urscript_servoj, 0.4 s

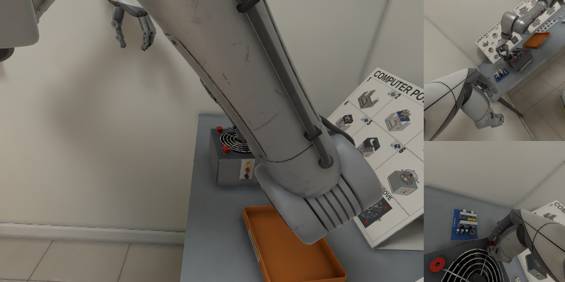R joints 25 30 -50 107 3 -77 61, 605 -139 109, 5 -2 -100, 100 0 5, 9, tips 16 37 134, 25 64 135, 6 61 134, -11 43 67. L joints 15 39 -4 133 65 -94 -9, 502 257 270, 0 -1 -100, -56 83 0, 49, tips 13 -18 134, 25 -84 135, 6 -84 135, -11 -84 131. Torso joints 849. Base. Camera -1 -447 438, 69 52 -50, 63 -77 7
servoj([0.4306, 0.5231, -0.8742, 1.8694, 0.0577, -1.3505, 1.0662]) # right
rq_move(232) # right
set_thumb([0.016, 0.037, 0.134]) # right
set_index([0.025, 0.064, 0.135]) # right
set_middle([0.006, 0.061, 0.134]) # right
set_ring([-0.011, 0.043, 0.067]) # right
servoj([0.2550, 0.6892, -0.0724, 2.3259, 1.1345, -1.6396, -0.1622]) # left
rq_move(134) # left
set_thumb([0.013, -0.018, 0.134]) # left
set_index([0.025, -0.084, 0.135]) # left
set_middle([0.006, -0.084, 0.135]) # left
set_ring([-0.011, -0.084, 0.131]) # left
set_torso([0.849])
set_base([0.000, 0.000, 0.0000])

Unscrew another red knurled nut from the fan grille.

servoj([0.6519, 0.8385, -1.0703, 1.8564, 0.7993, -0.7632, 0.2603]) # right
rq_move(255) # right
set_thumb([0.017, 0.045, 0.131]) # right
set_index([0.024, 0.059, 0.133]) # right
set_middle([0.006, 0.059, 0.133]) # right
set_ring([-0.011, 0.044, 0.063]) # right
servoj([0.2543, 0.6895, -0.0726, 2.3245, 1.1339, -1.6391, -0.1638]) # left
rq_move(133) # left
set_middle([0.007, -0.084, 0.135]) # left
set_base([0.000, 0.000, 0.0001])
